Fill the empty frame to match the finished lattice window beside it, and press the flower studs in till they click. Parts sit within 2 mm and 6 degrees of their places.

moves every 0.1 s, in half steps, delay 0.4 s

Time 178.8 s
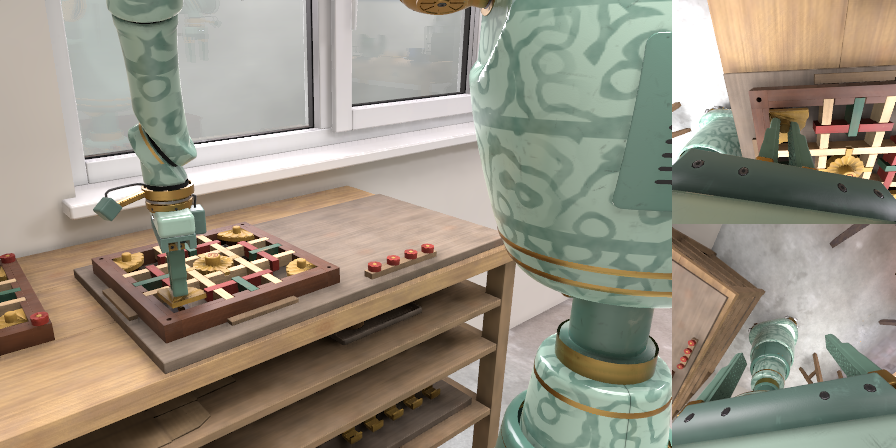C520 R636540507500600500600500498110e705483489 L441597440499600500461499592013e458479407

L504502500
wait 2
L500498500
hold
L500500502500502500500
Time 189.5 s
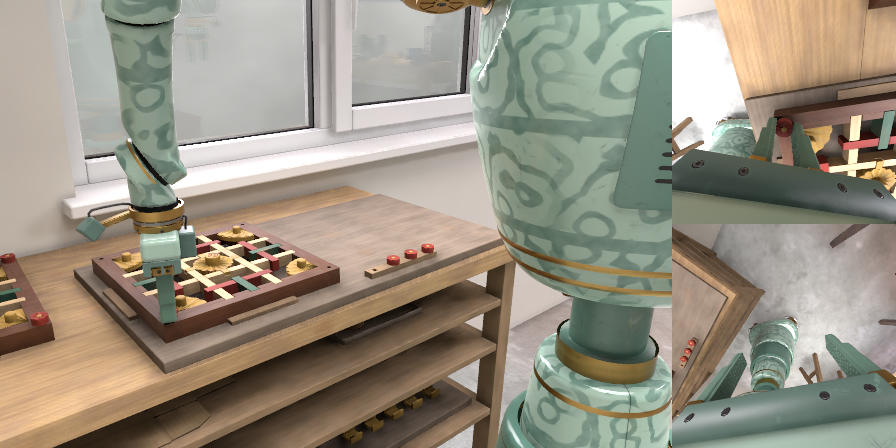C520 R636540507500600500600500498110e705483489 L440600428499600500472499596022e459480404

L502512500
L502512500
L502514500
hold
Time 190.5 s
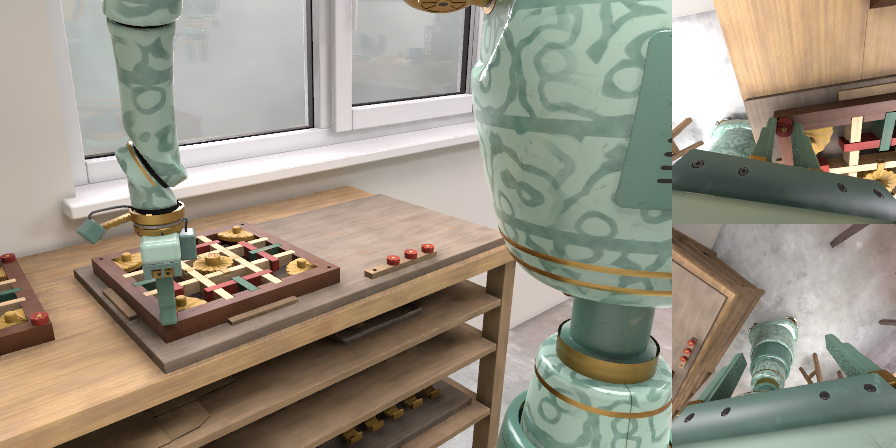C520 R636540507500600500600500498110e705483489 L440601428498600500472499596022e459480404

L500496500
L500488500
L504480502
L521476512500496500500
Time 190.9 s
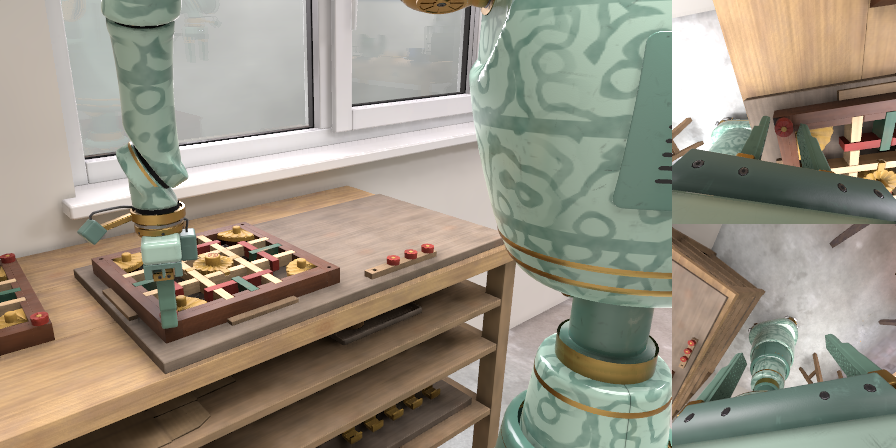C520 R636540507500600500600500498110e705483489 L440601428498600500472499596039e459480405

L542478526500494500500e504482496
L570486547500490500500e499494506
L592494565500488498500e495510510
L606498572500486498500e490528517
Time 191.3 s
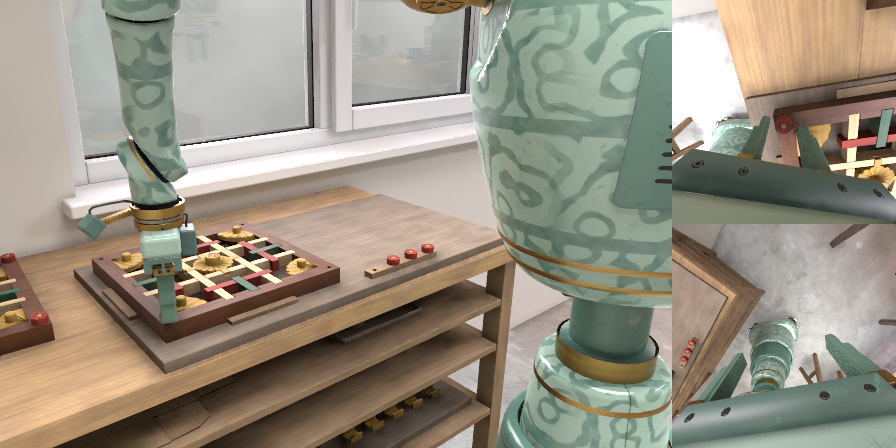C520 R636540507500600500600500498110e705483489 L440599429498600500472499596039e459478403

L607500575500484500500e482530538
L605498574500484500500e475524574
L607498575500486500500e474528598
L610500573500484500500e480540605
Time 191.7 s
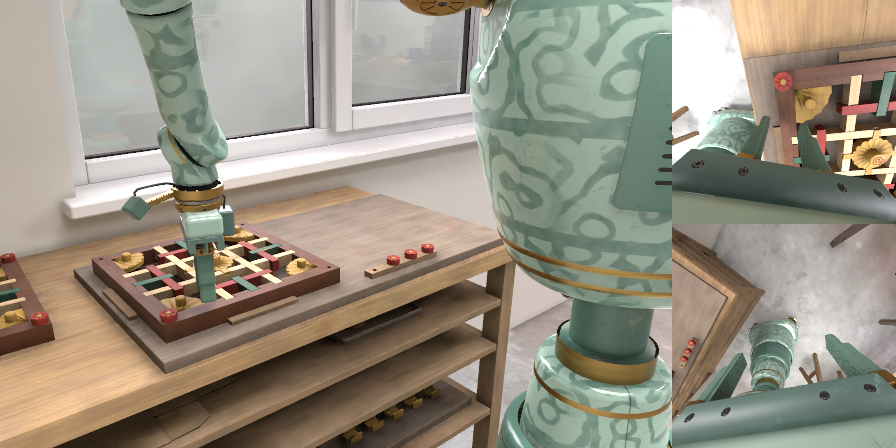C520 R636540507500600500600500498110e705483489 L454596438499600500466500594039e459477404

L610500573500484498500
L608500573500484498500
L608500573500484500500
L608498573500484500500
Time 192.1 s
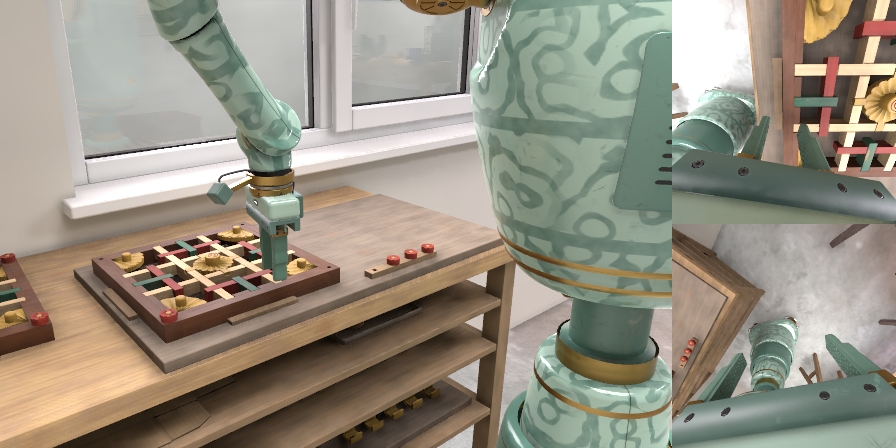C520 R636540507500600500600500498110e705483489 L478596455499600500456499590039e455483418

L606500572500486500500
L592504563500488500500
L575510551500490498500e547530593
L547516531500492498500e534520560
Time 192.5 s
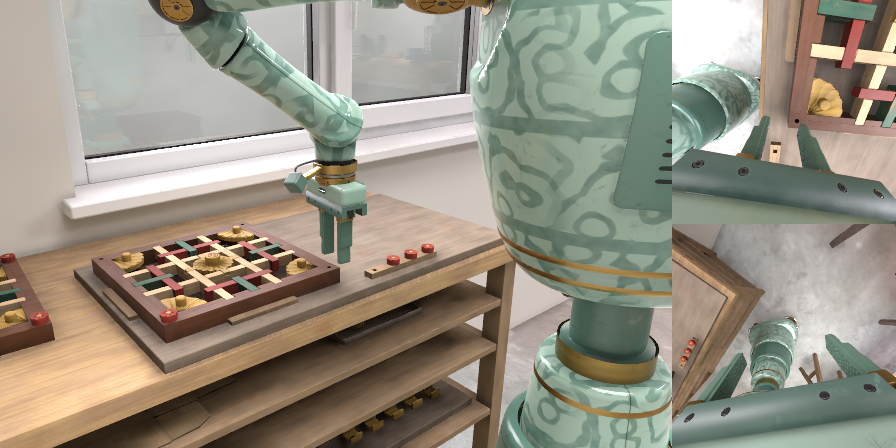C520 R636540507500600500600500498110e705483489 L502596472499600500446499584039e454495444

L521518512
L506512503
hold
L500500500
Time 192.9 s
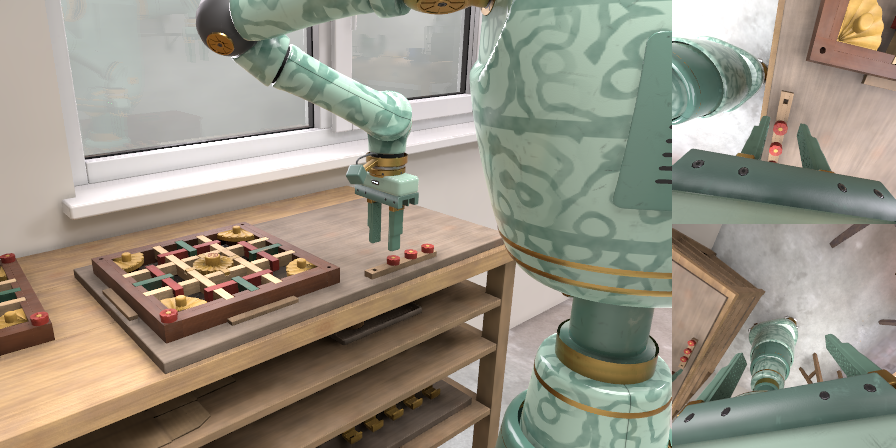C520 R636540507500600500600500498110e705483489 L522597486499600500438500579039e463504468

hold
hold
hold
L498498498
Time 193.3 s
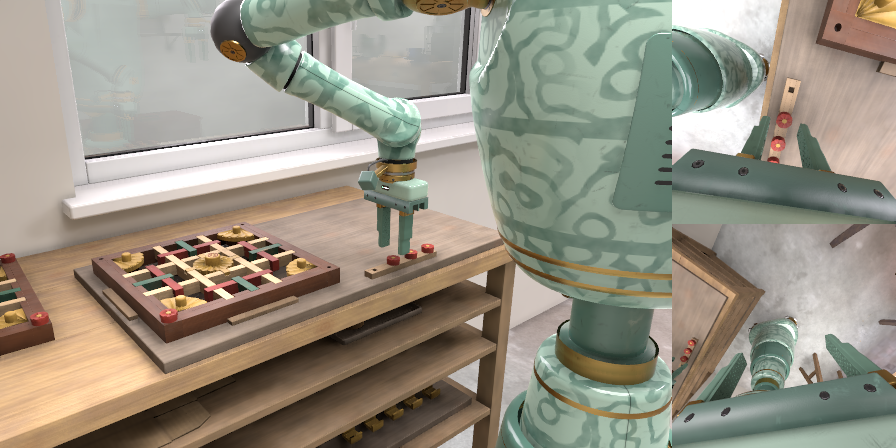C520 R636540507500600500600500498110e705483489 L525600488500600500437500578039e466506472

hold
L498500500
hold
hold
hold
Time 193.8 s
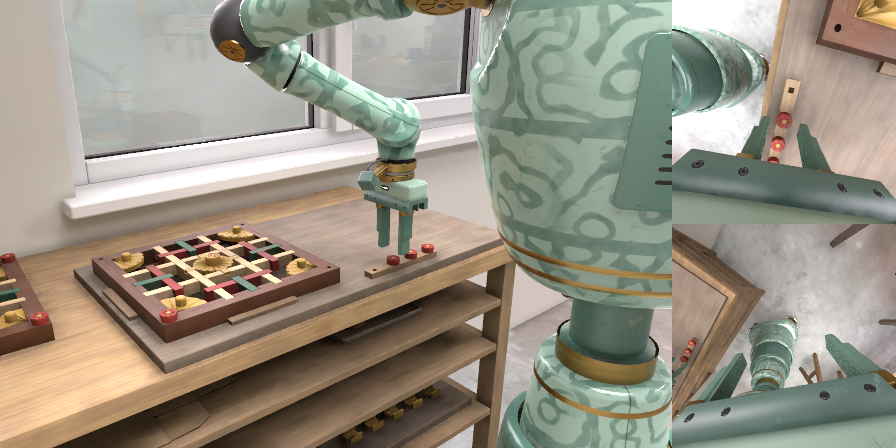C520 R636540507500600500600500498110e705483489 L524600488500600500437500578039e466506472

L502510498
L502520500
L502526500
L502524500
L500516500
L500506500500500500461
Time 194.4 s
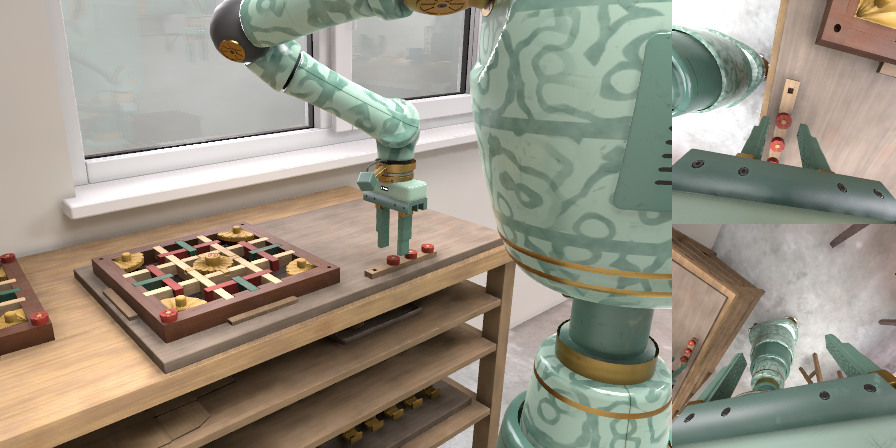C520 R636540507500600500600500498110e705483489 L524601488500600500437500578039e466506472

L500502500
hold
hold
L500498498
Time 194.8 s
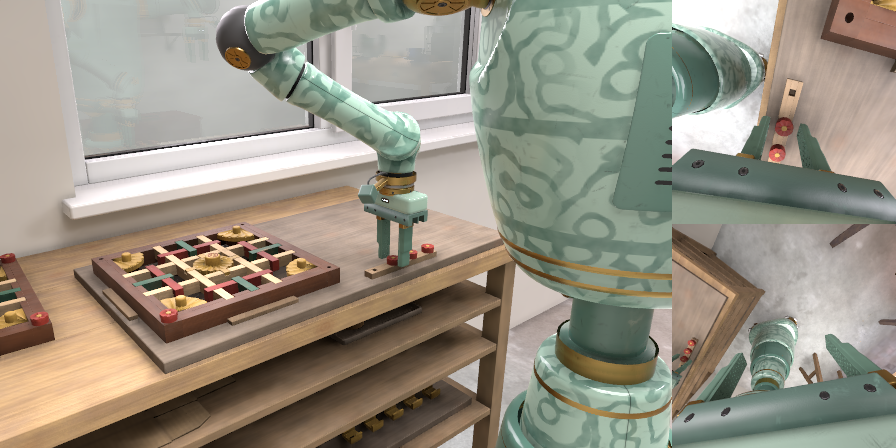C520 R636540507500600500600500498110e705483489 L525606488500600500437500578039e468509473

L500488498
L498476500
L496462498
L489454493
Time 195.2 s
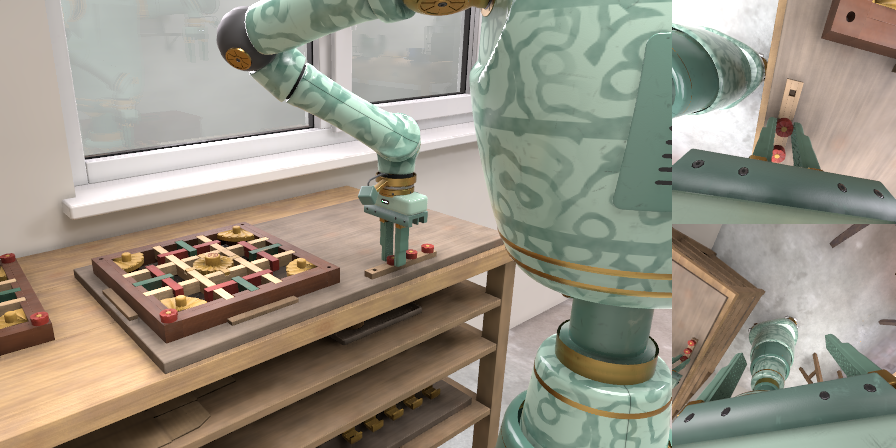C520 R636540507500600500600500498110e705483489 L525606488499600500437500578022e468509473

L466452483
L439460470
L416476458
L402492452
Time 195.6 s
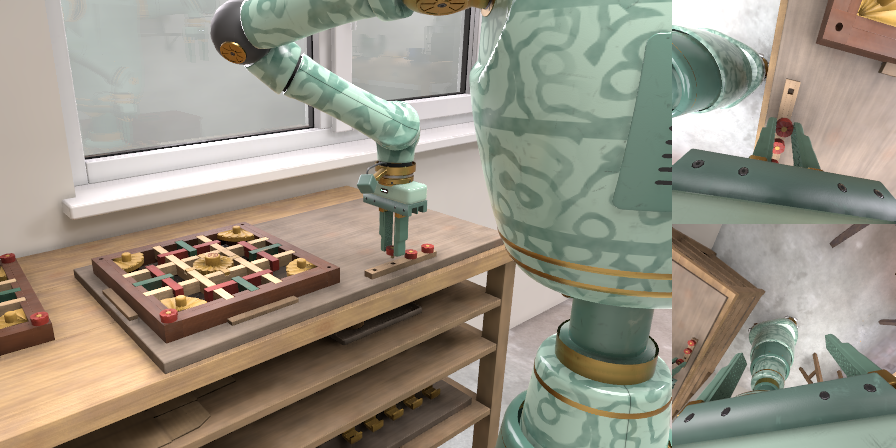C520 R636540507500600500600500498110e705483489 L524600488500600500437500578022e466507472

L410508457
L427520465
L456524480
L481522490
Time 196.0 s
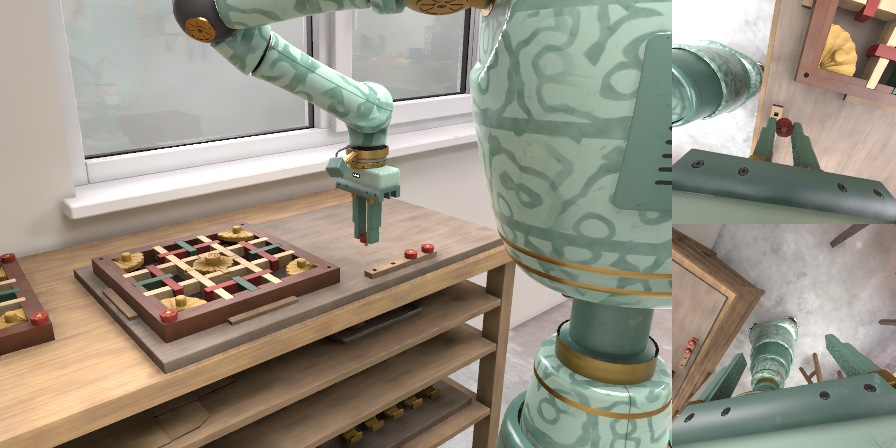C520 R636540507500600500600500498110e705483489 L509593481500600500437500578022e457498456

L496512498
hold
hold
hold
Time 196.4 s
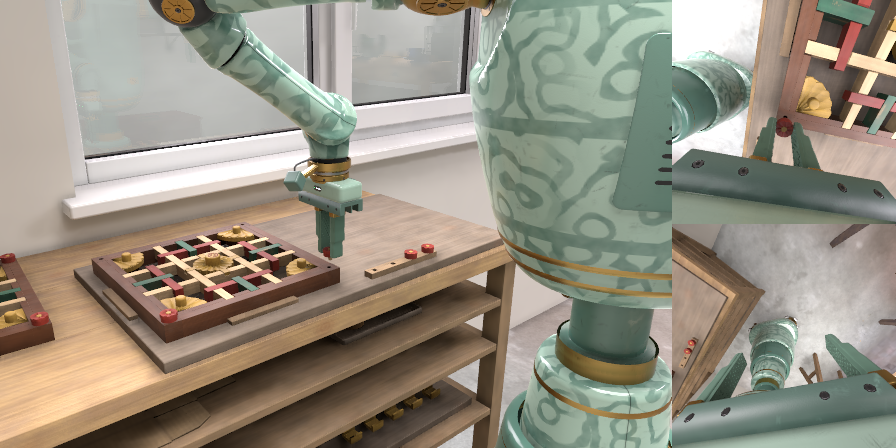C520 R636540507500600500600500498110e705483489 L496597474499600500437500578022e454493441

L500500500
L500502500
L500504500502500500500
L500506500
L500508500
L500510500
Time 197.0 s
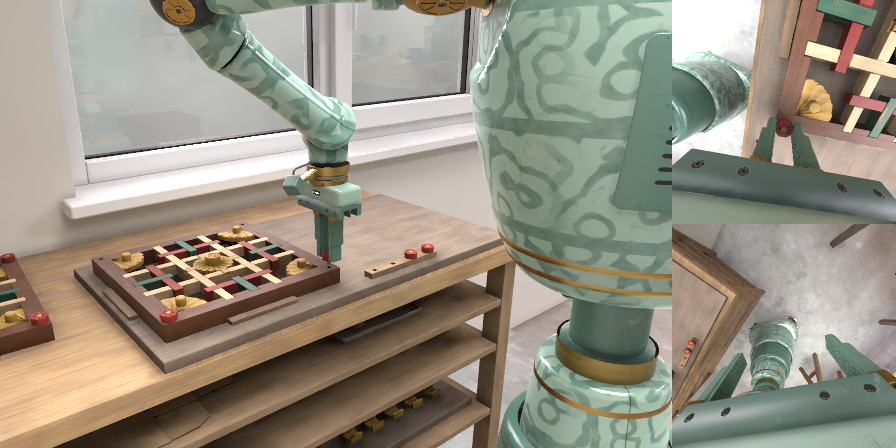C520 R636540507500600500600500498110e705483489 L496598474499600500437500578022e454494442

L500508500
L500504500
L500502498
hold
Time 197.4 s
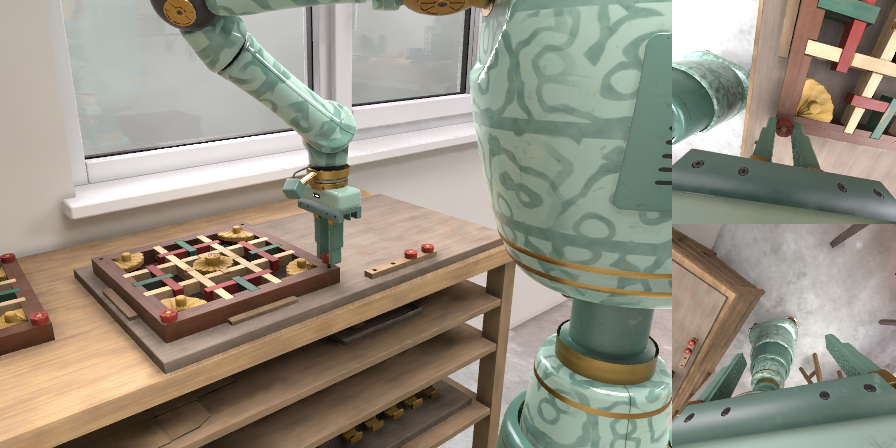C520 R636540507500600500600500498110e705483489 L496599474499600501437499578022e454494443

hold
L500506500
L500510500
L500510498
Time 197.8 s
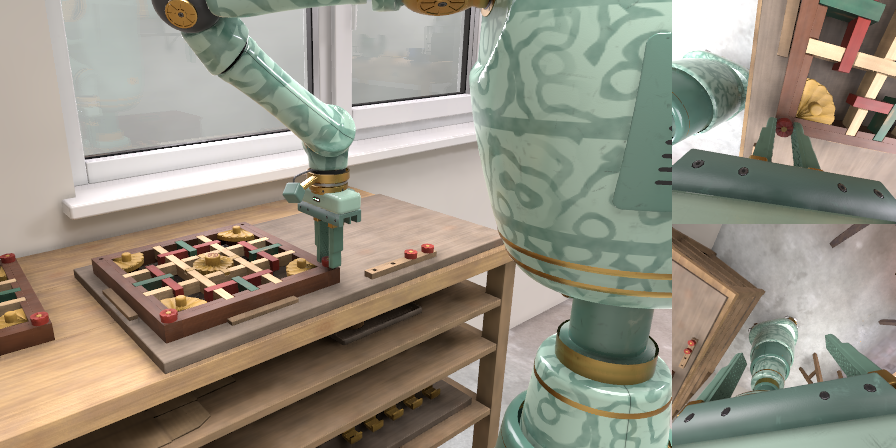C520 R636540507500600500600500498110e705483489 L496600474499600501437499578022e454495443

L500510498
hold
L500512498
hold
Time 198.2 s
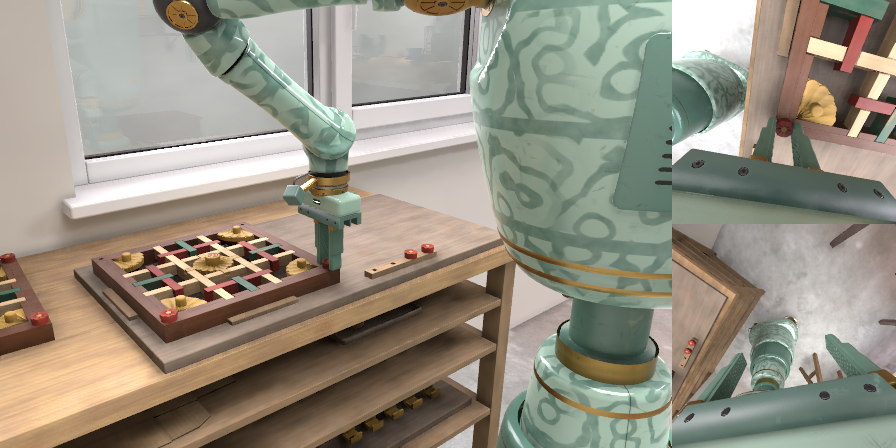C520 R636540507500600500600500498110e705483489 L496601474499600501437499578022e454496444

hold
L500506498498500498500
L500500498498500498517
hold
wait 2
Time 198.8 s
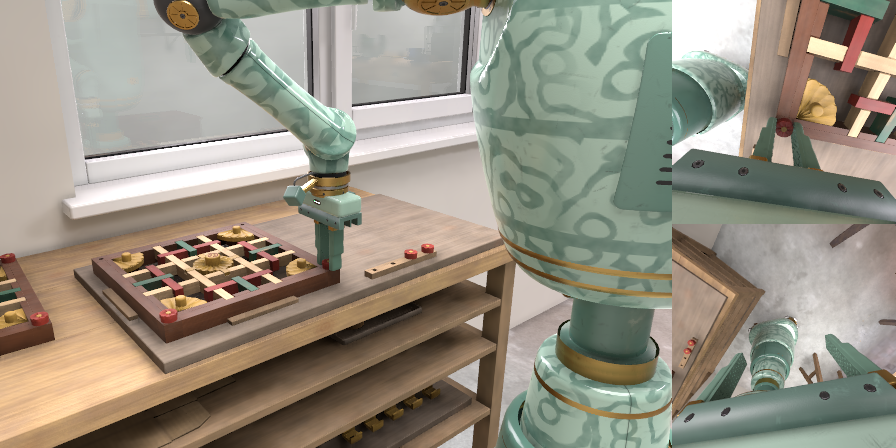C520 R636540507500600500600500498110e705483489 L496602474499600501437499578022e454496444

L500496500
L500488500
L504480502
L519474510
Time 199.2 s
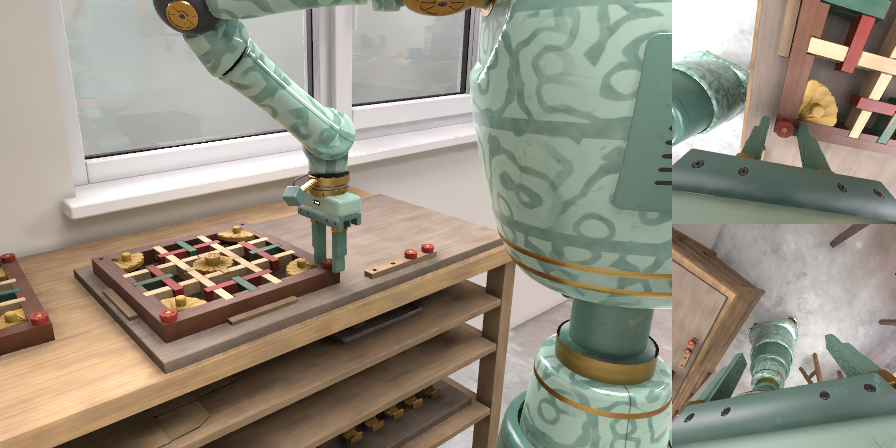C520 R636540507500600500600500498110e705483489 L496602474500600500437500578039e454496444

L538472522
L567482537e516520566
L592494551e530530605
L605500558
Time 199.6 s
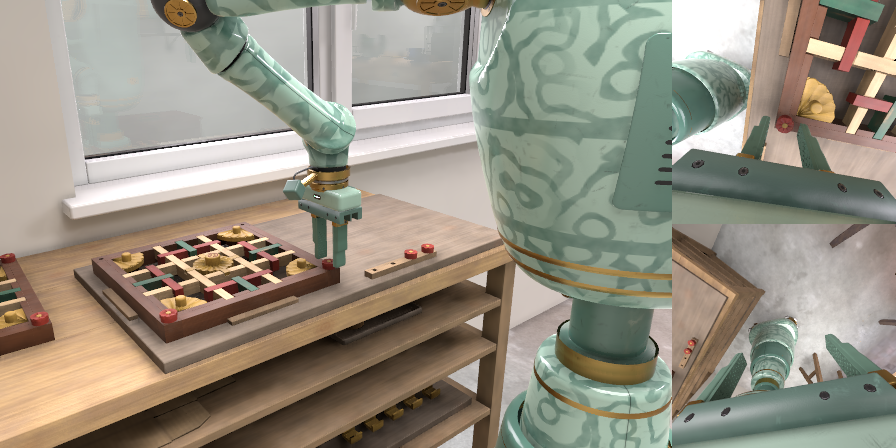C520 R636540507500600500600500498110e705483489 L497599474500600500437500578039e454495443

L609502559
L596506551
L577510540500500500500
L548516523
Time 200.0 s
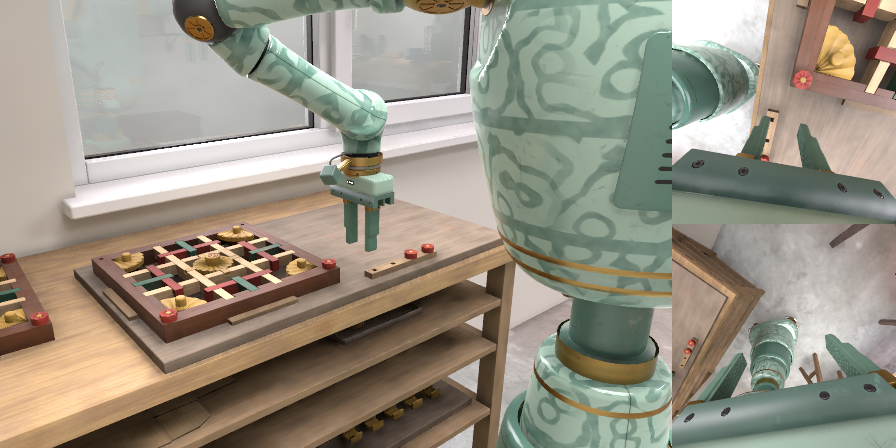C520 R636540507500600500600500498110e705483489 L513596484500600500437500578039e457498456

L521518510
L506512503
hold
hold
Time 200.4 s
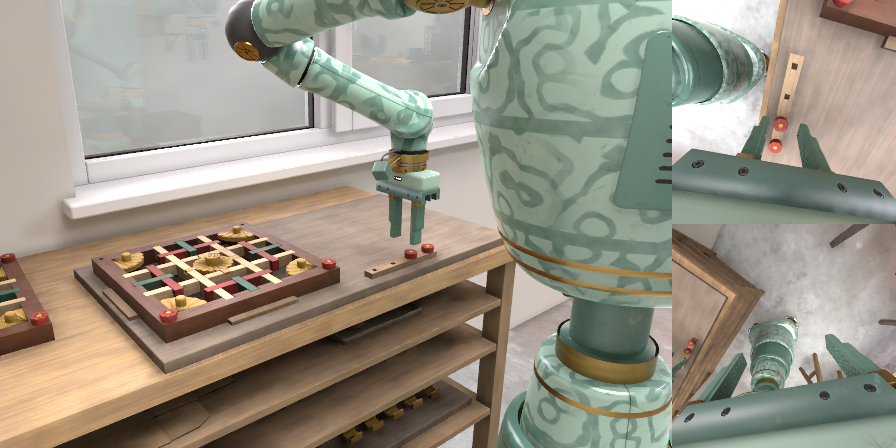C520 R636540507500600500600500498110e705483489 L532598494499600500437500578039e470506478

hold
L500510500
L500520500
L502524500
L500522500
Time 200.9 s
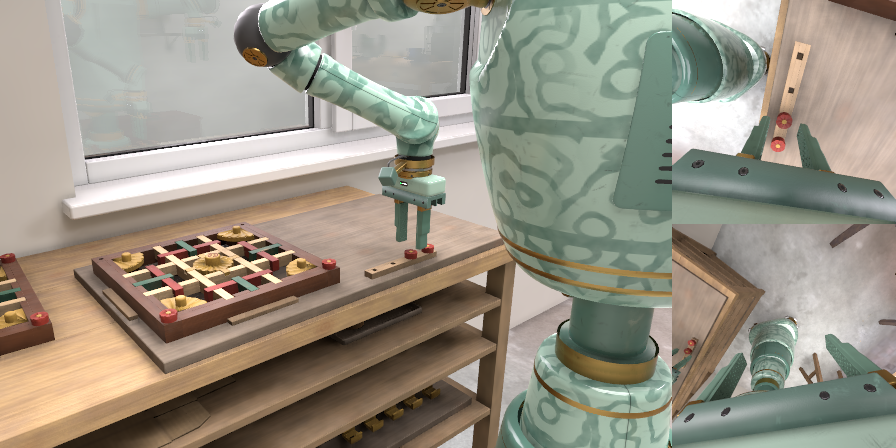C520 R636540507500600500600500498110e705483489 L533600495500600500437500578039e473508481

L500516500
L500508500502500500461
hold
hold
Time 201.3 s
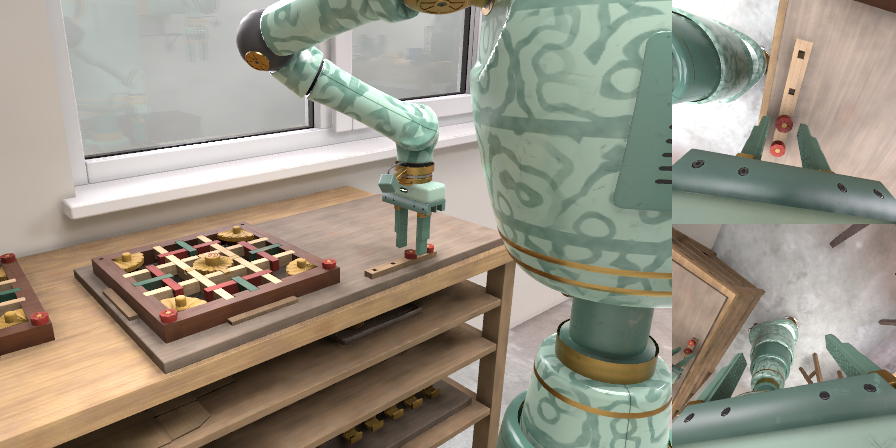C520 R636540507500600500600500498110e705483489 L534603495500600500437500578039e474510481

hold
L500498500
L500488500
L498474500
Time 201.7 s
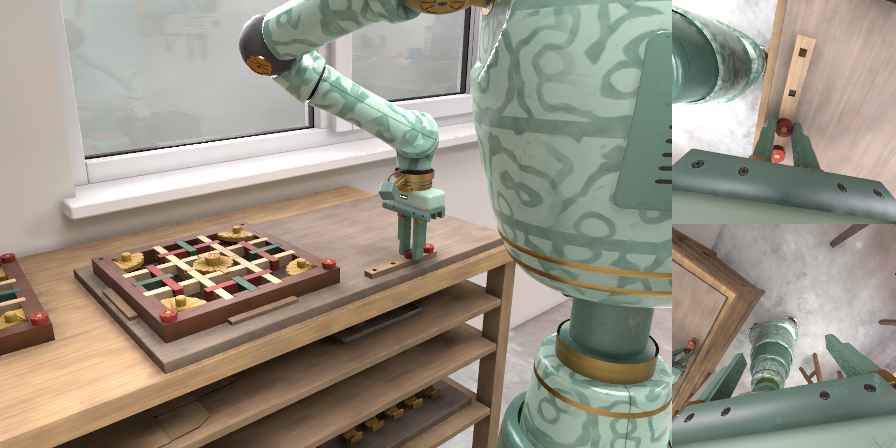C520 R636540507500600500600500498110e705483489 L533606495500600501437499578022e474512481

L494460501
L487452505
L462454514
L431462528
L408478539
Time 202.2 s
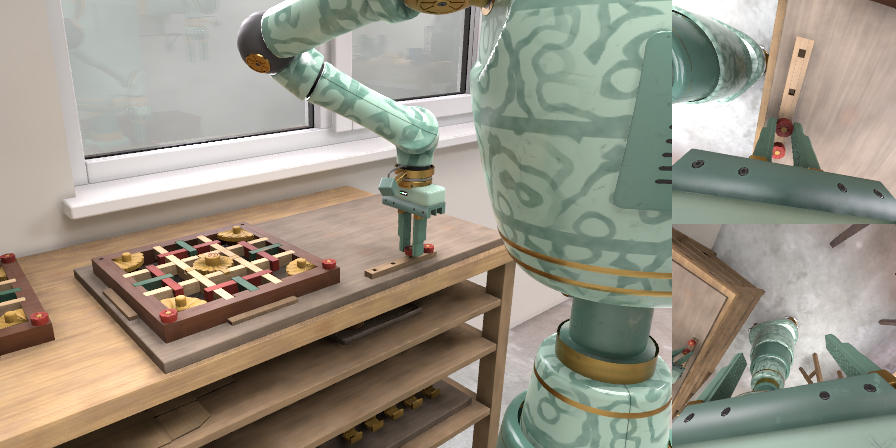C520 R636540507500600500600500498110e705483489 L533603496500600501437499578022e474510481

L391492546
L385498549
L385500549
L385500549
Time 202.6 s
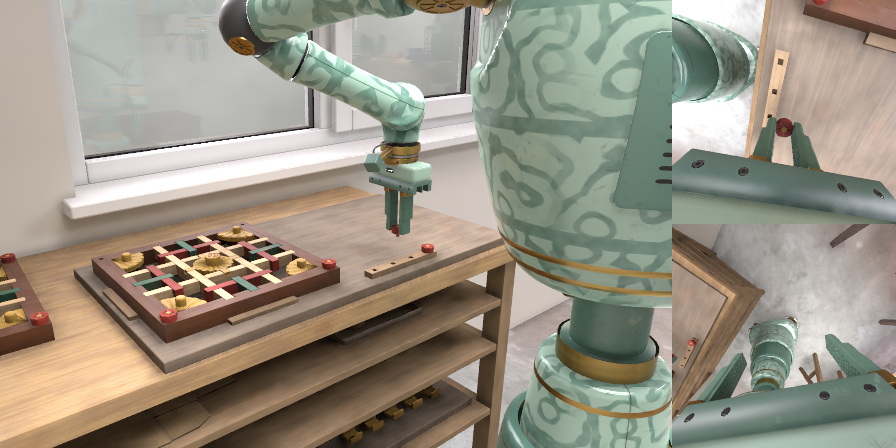C520 R636540507500600500600500498110e705483489 L525594499500600501437499578022e467503475

L385500547500500502500e491486485
L385500547
L385500549
L385500549
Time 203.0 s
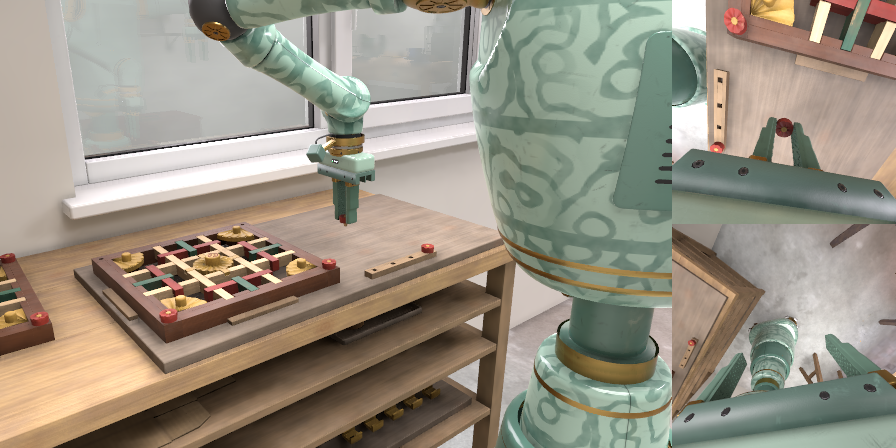C520 R636540507500600500600500498110e705483489 L500592509500600500437500577022e460497464

L389500548
L404510541
L423520533
L454524522
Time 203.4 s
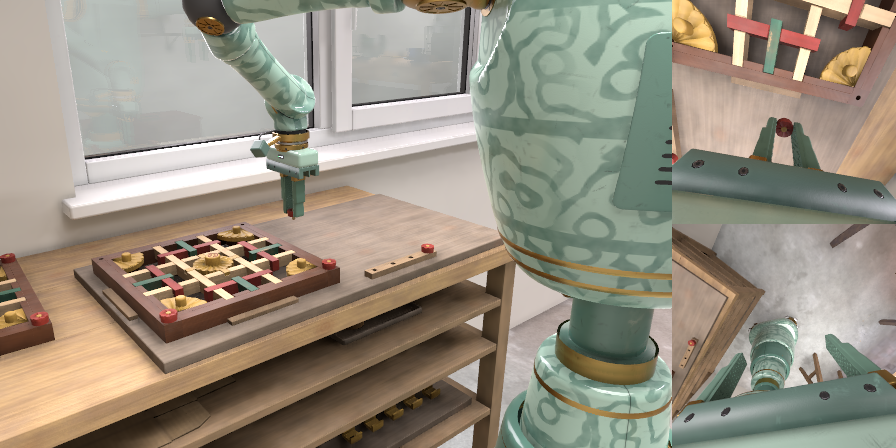C520 R636540507500600500600500498110e705483489 L475592519500600500437500577022e459496462

L481522508
L496514502
hold
hold
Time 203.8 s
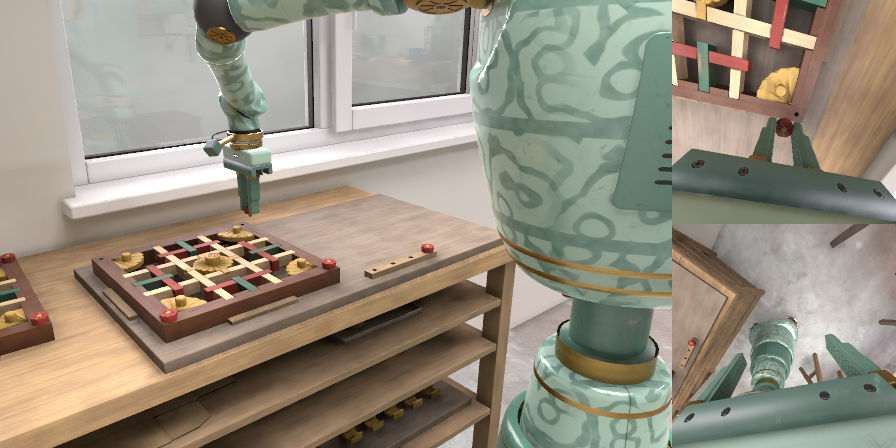C520 R636540507500600500600500498110e705483489 L453594528500600500437500577022e462500468

hold
hold
L500500500
L500504500
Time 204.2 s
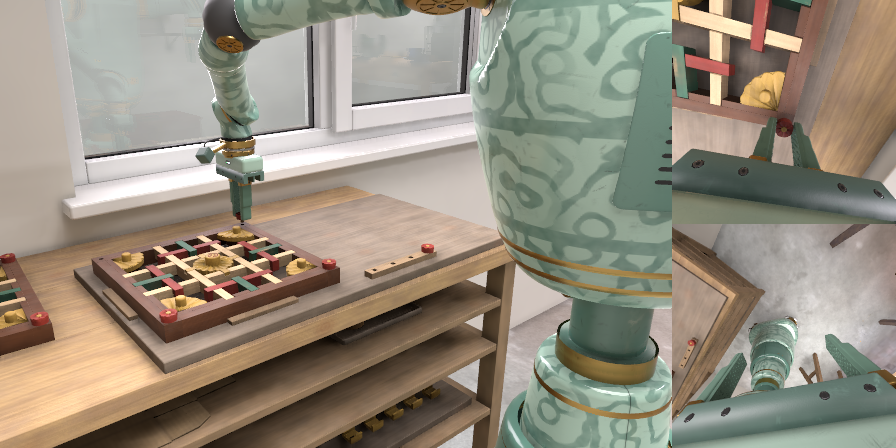C520 R636540507500600500600500498110e705483489 L450598529499600500437499577022e464502470

L502506500
L502508498
L500508498
L500506500
hold
L500502498
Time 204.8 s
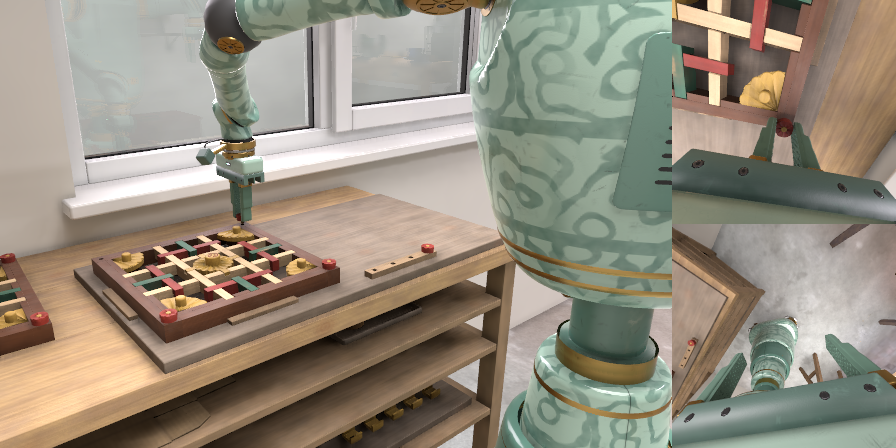C520 R636540507500600500600500498110e705483489 L451598529499600500437499577022e464503471

L500500498
hold
hold
L500506498
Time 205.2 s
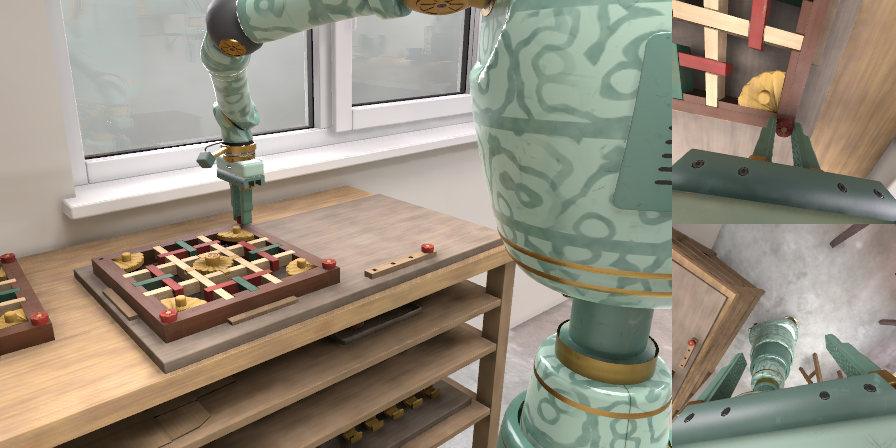C520 R636540507500600500600500498110e705483489 L451600529499600500437499577022e465504471

L500514498
L502514498
L500514498
L500516498
L500518498
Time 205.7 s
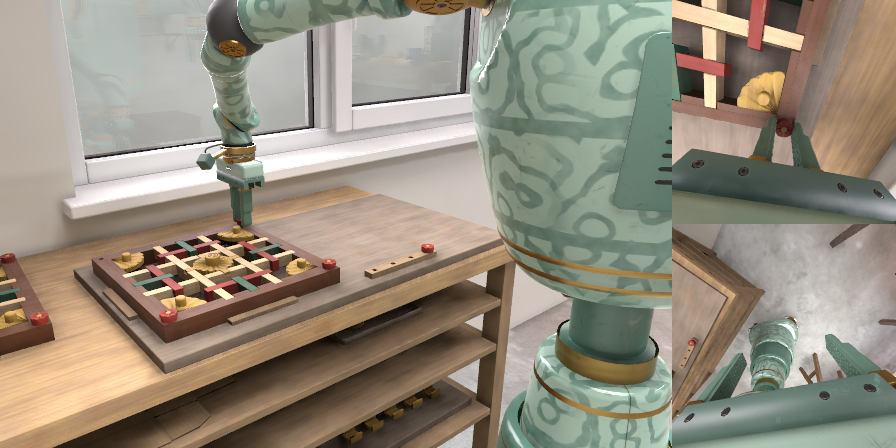C520 R636540507500600500600500498110e705483489 L450601529499600501437499577022e465504471

hold
hold
L500508498
L500502498498500498517e502494504
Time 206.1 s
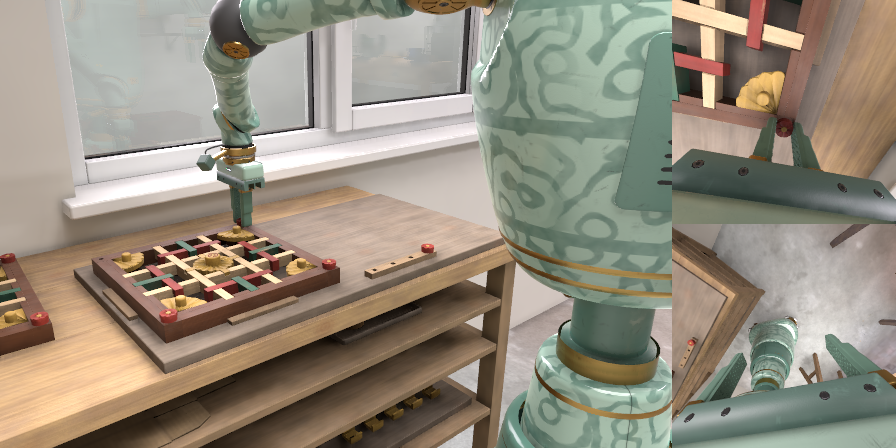C520 R636540507500600500600500498110e705483489 L450601529499600501437499577022e465505472

L500500498
L500498500500500500500
hold
L500496498
L500490500
L504480498
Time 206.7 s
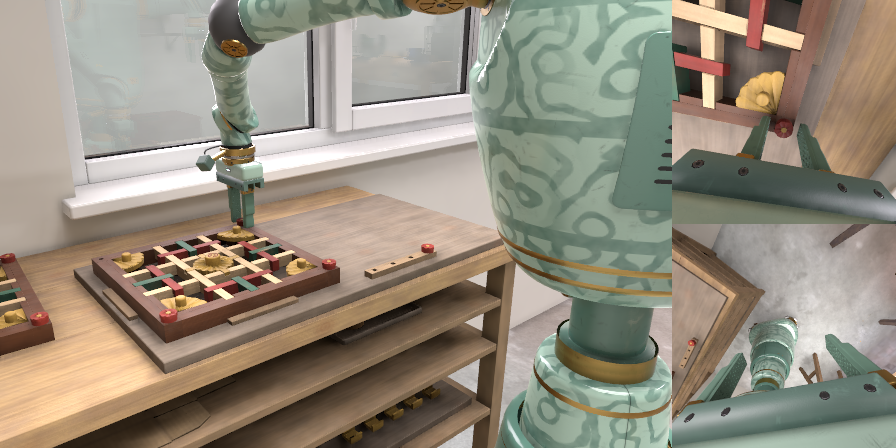C520 R636540507500600500600500498110e705483489 L450601529500600500437500577039e465504472

L517474494500498500500
L535474487500496500500
L566484478500492500500
L597494469500488500500
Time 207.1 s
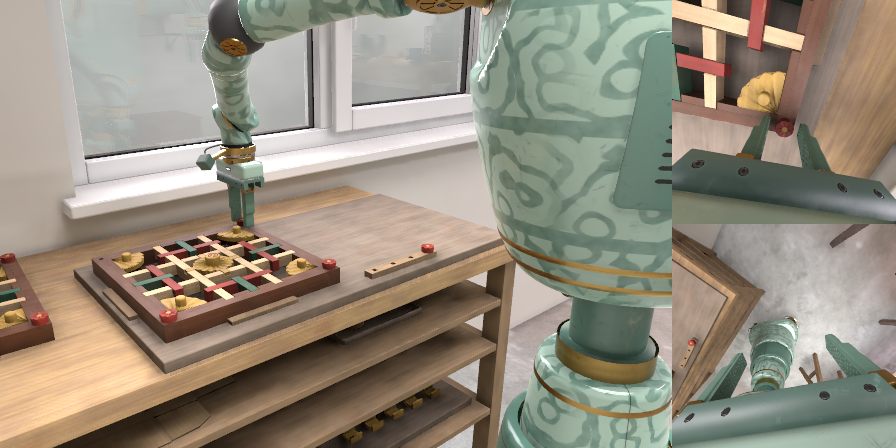C520 R636540507500600500600500498110e705483489 L450600529499600500437499577039e465503472

L614498465500486500500
L618500463500484500500
L620500461500484498500
L620498461498486498500e508498519
